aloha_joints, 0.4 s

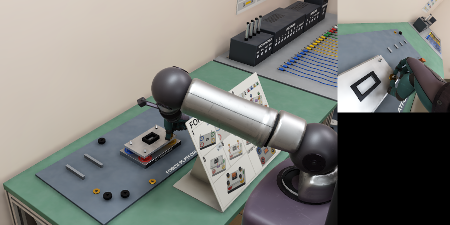R joints -21 74 -50 84 39 21 43, 621 -191 49, 4 4 -100, 34 -94 -2, 9, tips 18 30 107, 18 62 108, 6 45 63, -10 42 56, -22 42 51. Torso joints 775. Base. Camera -164 821 951, 52 -67 -53, -78 -62 1
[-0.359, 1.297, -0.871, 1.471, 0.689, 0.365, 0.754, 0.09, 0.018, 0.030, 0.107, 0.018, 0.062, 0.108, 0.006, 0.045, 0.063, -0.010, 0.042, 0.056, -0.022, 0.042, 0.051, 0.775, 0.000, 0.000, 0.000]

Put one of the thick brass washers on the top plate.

[-0.359, 1.298, -0.871, 1.472, 0.689, 0.365, 0.754, 0.18, 0.017, 0.023, 0.107, 0.017, 0.069, 0.108, 0.006, 0.045, 0.064, -0.011, 0.042, 0.057, -0.021, 0.041, 0.052, 0.775, 0.000, 0.000, 0.000]
